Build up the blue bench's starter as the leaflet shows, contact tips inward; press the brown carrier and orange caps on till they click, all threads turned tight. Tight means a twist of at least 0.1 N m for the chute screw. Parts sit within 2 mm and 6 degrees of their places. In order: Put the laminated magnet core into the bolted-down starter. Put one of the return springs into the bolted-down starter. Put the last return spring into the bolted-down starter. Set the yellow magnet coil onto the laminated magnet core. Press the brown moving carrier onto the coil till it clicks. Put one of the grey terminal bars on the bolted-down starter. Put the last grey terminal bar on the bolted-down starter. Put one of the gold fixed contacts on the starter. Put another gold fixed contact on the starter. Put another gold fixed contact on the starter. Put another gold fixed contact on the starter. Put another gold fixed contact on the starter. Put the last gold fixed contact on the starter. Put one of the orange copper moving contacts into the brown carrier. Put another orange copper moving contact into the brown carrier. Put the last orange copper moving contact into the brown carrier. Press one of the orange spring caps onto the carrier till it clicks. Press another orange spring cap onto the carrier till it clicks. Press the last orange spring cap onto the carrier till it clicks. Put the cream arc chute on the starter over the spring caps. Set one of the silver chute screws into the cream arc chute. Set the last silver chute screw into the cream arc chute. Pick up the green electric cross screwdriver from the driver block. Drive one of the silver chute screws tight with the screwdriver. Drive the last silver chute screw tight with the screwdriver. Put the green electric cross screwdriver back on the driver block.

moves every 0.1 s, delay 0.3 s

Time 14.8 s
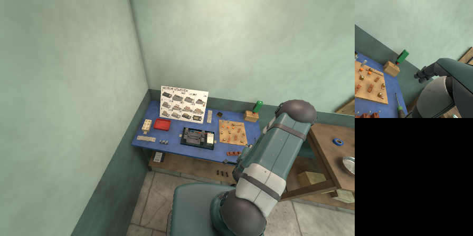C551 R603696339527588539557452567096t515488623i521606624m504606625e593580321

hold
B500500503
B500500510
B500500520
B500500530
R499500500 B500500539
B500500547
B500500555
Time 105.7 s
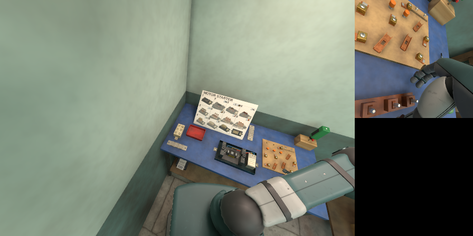C551 R676728301488596475581524553070t515504625i524589625m507589625e623590284

hold
R500500500
hold
R500500499
R499500491500502500500
R499500482500503500500
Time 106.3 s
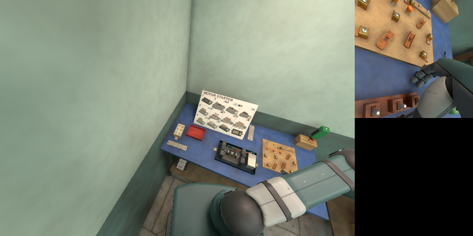C551 R676731301488596475581524554070t515504625i524589625m507589625e624594284

R498500478500504500500
R496500477500504501500
R494500478500504500500
R492500478500504500500
R490499479500504500500
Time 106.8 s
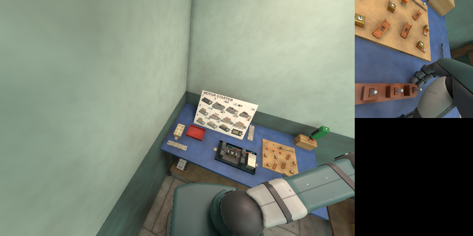C551 R675731295487596476583524550070t515504625i524589625m507589625e625593281

R488500481500503500500
R485500482500503500500
R485500484500503500500
R491500490
hold
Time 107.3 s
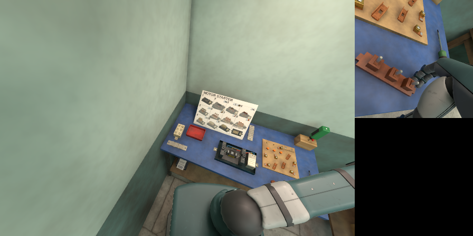C551 R669731283485596477587524543070t515504625i524590625m507589625e626590275

hold
hold
R500477500t500511500i500488500m500488500
R499456503500500499500
R497459514503501494500t500511500i500489500m500488500
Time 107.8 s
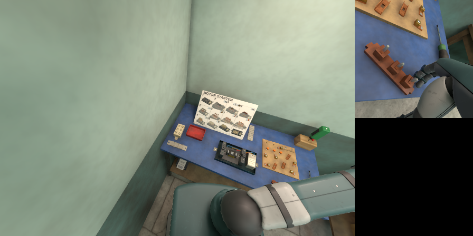C551 R666731279485596477588524542070t515504625i524589625m507589625e626589272

R495472527506501489500t500510500i500490500m500490500
R493482535508501487500t500509500i500495500m500495500
R492489534509501487500t500503500i500495500m500496500
R494494522506501491500t500503500m500498500
Rt500504499i500496499m500496499
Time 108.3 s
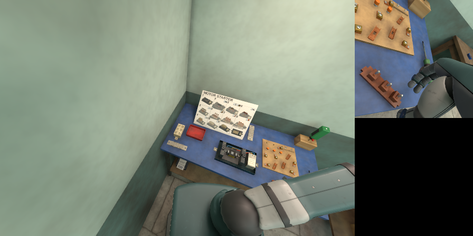C551 R665714288496598483590511542040t515519625i524574626m507573625e619575275

Rt500501500i500499500m500499500
R500501501500500500500t500501500
R500503501
R500517500
R500530499
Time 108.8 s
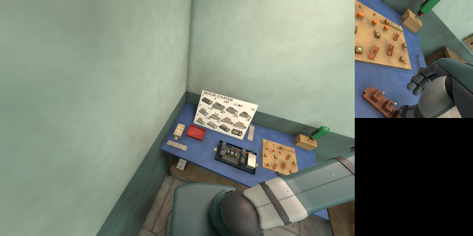C551 R664712295506599490591498541031t515523624i524570625m506570625e617574280

R500528499499499500500
R500517500
R500511500500500499500
R499511500
R500511500
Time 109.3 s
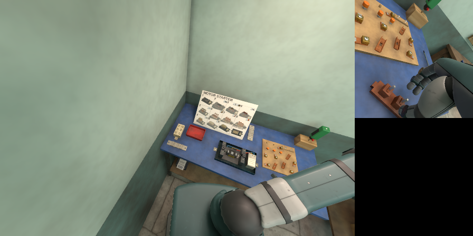C551 R664723295506599489591499542032t515524624i524570626m507570625e621583281

R500511500
R500511500
R499511500
R500506500
R500502500
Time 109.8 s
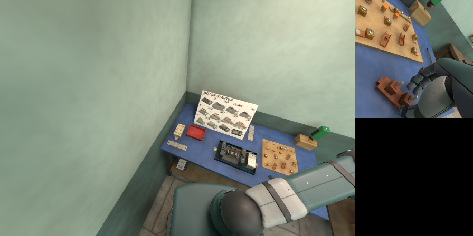C551 R664729295507599490591498542032t515524624i524570626m507570625e624589281

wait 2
Rt500505500i500495500m500495500
hold
Rt500505500i500494500m500495500
Rt500505500i500494500m500495500
Ri500494500m500495500
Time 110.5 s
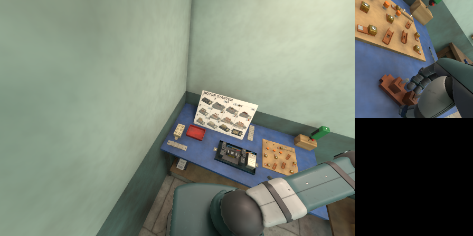C551 R664731295507599490591498542031t515524624i524570626m507570625e624592282

Rt500504500i500494500m500495500
Rt499500500i500493500m500495500
Ri500492500m500500499
Rt500506499i499497499m500499499
Rt501512497i499498498m500498499
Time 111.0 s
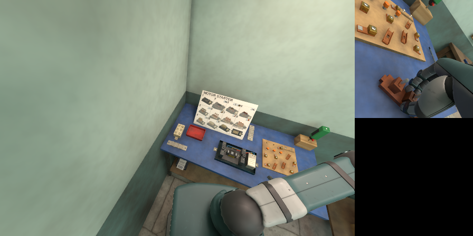C551 R664731295507599490591498542016t516530625i524561626m507561626e624592282

Rt502516495i498496497m500495498
Rt502513496
Ri499494498
Rm499495498
hold
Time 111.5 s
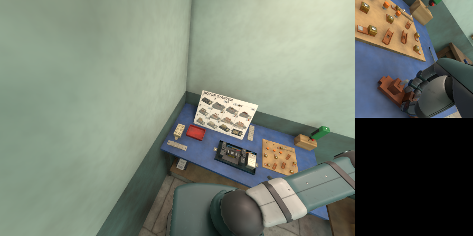C551 R664731295507599490591498542014t515531625i524560626m507560625e624591282

hold
R500500500502504501500t501509498i499495499m500496499
R501500500505507502500t501508498i499496499m500497499
Rt501507499
Rt501506499i500497499
Rt501506499m500498499
Rt501505498i500498499
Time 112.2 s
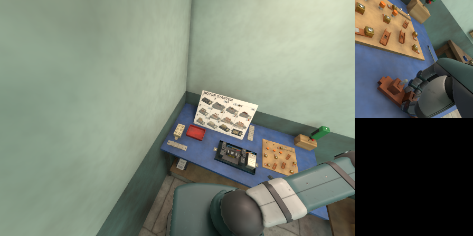C551 R664731295505600493593498537014t515531625i524559626m507560625e624591281

Rt501504499m500499500
Rt500501500i500499500
Rt500499500i500501500m500501500
Rt500497500i500503500m500503500
Rt500496500i500505500m500505500
hold
Rt500499500i500504500m500502500
Rt500501500
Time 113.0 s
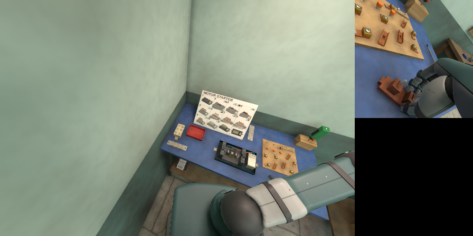C551 R664731295505600494593498536019t515528625i524561626m507562625e625591281

hold
Rt500502500i499500500
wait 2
Rt500507499i500494499m500495500
hold
Ri500494500m500495500
Rt500501500i500501500m500499500
Rt500505499i500499500m499498499
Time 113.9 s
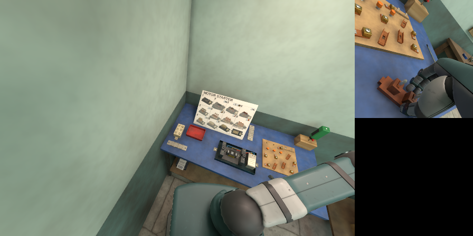C551 R664731295505600494593498536021t515529625i523564626m507564625e625592281

Rt501509497i499497498m499496498
Rt501511497i499495499m499495498
hold
Rt501510497i500495499m500494498
hold
hold
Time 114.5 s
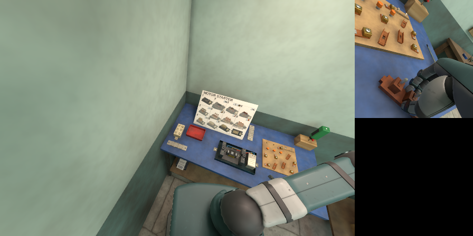C551 R664731295505600494593498536014t515533624i523561625m506562625e625592281

R498477502
R496454506500499500500
R492448516500496500500
R486456526500493500500
R480470536500490500500
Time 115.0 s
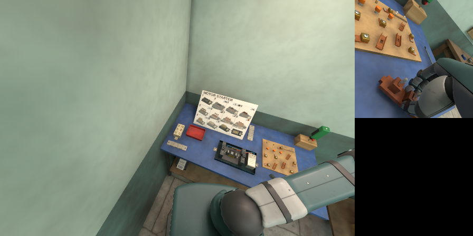C551 R663724296505600494593498537014t515532624i524561625m506561625e623588281

R474483542500488501500
R468492545500487501500
R465497545500487500500
R463500544500486500500
R461500543500486500500
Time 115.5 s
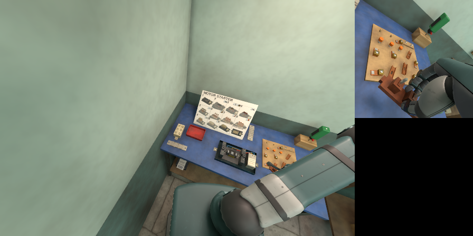C551 R653707313506600494586498552014t515533624i524561625m506561625e611569288

R458500540500486500500
R455500538501486500500
R453500536501486500500
R452500534500486500500
R450499531500486500500
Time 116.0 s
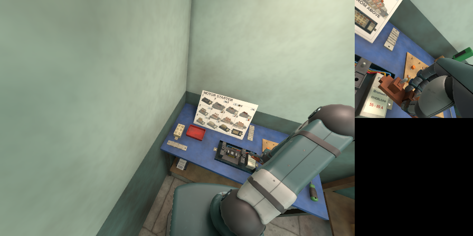C551 R633707335508600495569498572014t515533624i524561625m506561625e601568303

R450502527500486500500
R455512522500488500500
R463521517500490500500
R478516510
R491506504
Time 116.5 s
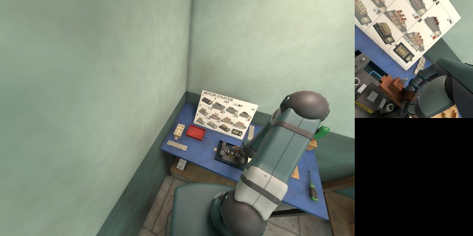C551 R610707349509600497550498587014t515533624i524561625m506561625e588567316

R497500501501500500500
Rt500510497i499495498m500495498
hold
hold
hold
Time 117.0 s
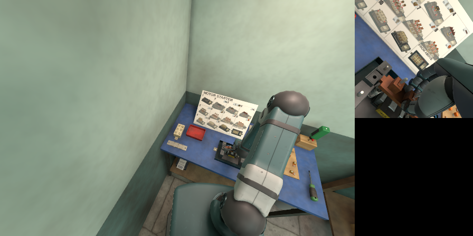C551 R600713354509600499542497591014t515532624i524561625m506561625e584573323

R501501500497500502500
R502502501494501504500
R502503501495501503500
R501504501498500502500
R500504500501500500500
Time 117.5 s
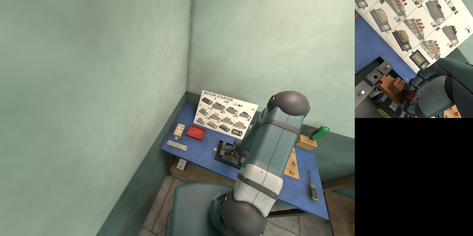C551 R600714354507600495542501591014t515532624i524561625m507561625e584573323

R499504499503500499500
R499505498503500498500
R499506498503500498500
R499506499503500498500
R499507499503500498500
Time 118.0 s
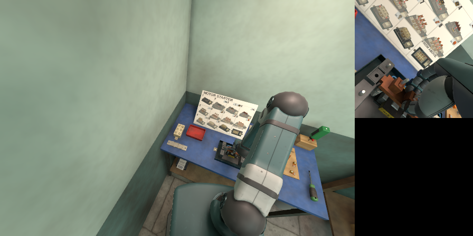C551 R600716354506600495542502591014t515532624i524561625m507561625e584574323

hold
hold
R500503499497500501500t501513496i499494498m499494497
R500503500495500503500t502520493i498490497m499491496
R500503500495500503500t502522492i498489496m499489495
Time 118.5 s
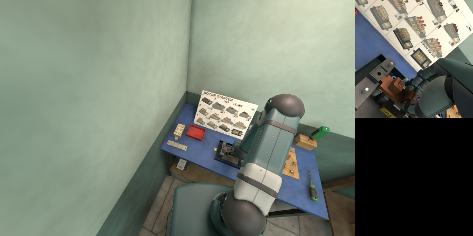C551 R600718354509600500542496591014t515532624i524561625m507561625e585578325

R500503499496500502500
R499503497501500500500t503522492i498488496
R498503495506500496500
R498503495508500495500
R498503495508500495500
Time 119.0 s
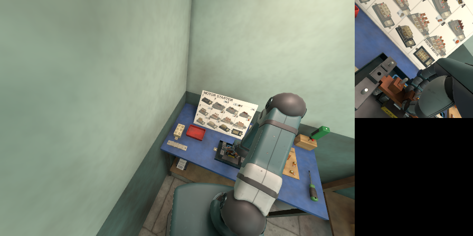C551 R600718354506600494542503591013t515533624i524561625m507561625e585576324

R499503497501500499500
R501503500493500504500
R501503501490500506500
R501503501491500505500
R500503499498500501500
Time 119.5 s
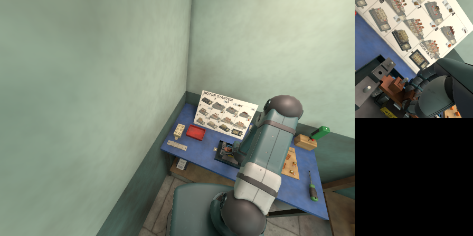C551 R600718353511599503542493590013t515534624i524561625m507561625e586580326

R499503496505500497500
R498503495508500495500
R498503495508500495500
R499504498501500499500
R501504500494500503500
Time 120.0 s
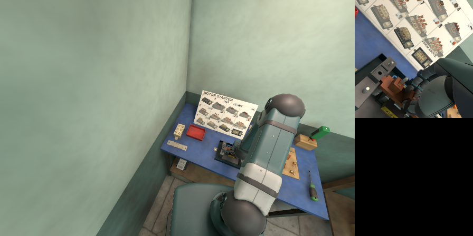C551 R600718354509600500542496591013t515534624i524561625m507561625e585578325

R501503500494500503500
hold
hold
R500504499498500501500
R501504501497500502500
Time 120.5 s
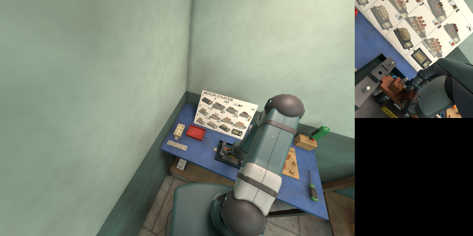C551 R600718354509600500542496591013t515534624i524561625m507561625e586578325

R501505501497500502500
R501505502497500502500
R501506501500500500500
R500506499504500497500
R500507498505500496500
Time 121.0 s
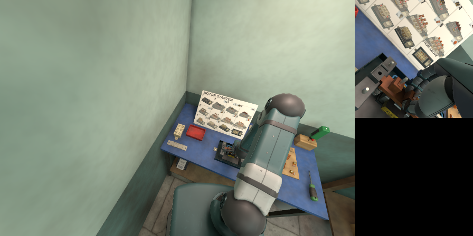C551 R600718354507600496542500591013t515534624i524561625m507561625e585577325

R500507499504500497500
R501510500499500501500t502523492i498490497
R502512502494500504500
R501510501496500502500
R500508499501500499500
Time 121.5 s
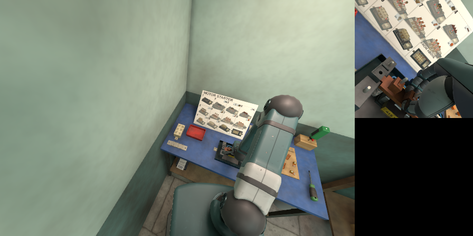C551 R600719354511599502542494590013t515533624i524561625m507561625e586580326

hold
hold
hold
R501505500
R501503500
